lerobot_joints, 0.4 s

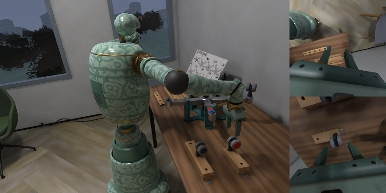R joints 91 112 -102 101 114 -83 39, 249 -619 156, 1 1 -100, 44 90 1, 63. L joints 91 76 -71 103 135 -126 17, 443 436 302, 1 0 -100, 82 57 1, 42. Torso joints 298. Base. Camera -489 -1058 737, 49 77 -41, 81 -58 -13
{"right_j1.pos": 90.7, "right_j2.pos": 111.5, "right_j3.pos": -102.1, "right_j4.pos": 101.2, "right_j5.pos": 113.5, "right_j6.pos": -82.8, "right_j7.pos": 39.3, "right_grip.pos": 57, "left_j1.pos": 91.1, "left_j2.pos": 76.2, "left_j3.pos": -70.9, "left_j4.pos": 103.4, "left_j5.pos": 135.2, "left_j6.pos": -126.1, "left_j7.pos": 16.5, "left_grip.pos": 38, "t1.pos": 297.5, "forward.pos": 0.0, "left.pos": 0.0, "turn_left.pos": 0.0}

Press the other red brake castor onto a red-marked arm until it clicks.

{"right_j1.pos": 91.9, "right_j2.pos": 109.8, "right_j3.pos": -108.1, "right_j4.pos": 98.2, "right_j5.pos": 110.5, "right_j6.pos": -77.0, "right_j7.pos": 36.4, "right_grip.pos": 57, "left_j1.pos": 90.7, "left_j2.pos": 76.2, "left_j3.pos": -71.0, "left_j4.pos": 103.4, "left_j5.pos": 134.8, "left_j6.pos": -125.7, "left_j7.pos": 16.2, "left_grip.pos": 38, "t1.pos": 299.8, "forward.pos": 0.0, "left.pos": 0.0, "turn_left.pos": 0.0}
